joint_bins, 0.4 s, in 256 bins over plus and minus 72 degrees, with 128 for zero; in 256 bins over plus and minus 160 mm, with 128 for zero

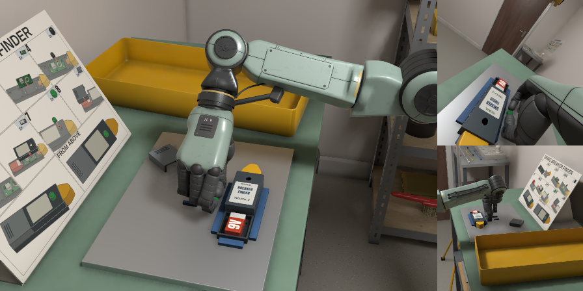R joints 22 21 80 42 -94 -78, 612 -63 14, 4 8 -100, 48 87 9, 2, tips 22 40 129, 25 69 131, 8 52 89, -13 48 80. Torso joints 716. Camera 722 608 600, -15 -81 -56, -98 18 0

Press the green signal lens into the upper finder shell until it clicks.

128 128 128 128 128 128 0 129 132 125 128 126 125 128 128 125 128 128 125 128
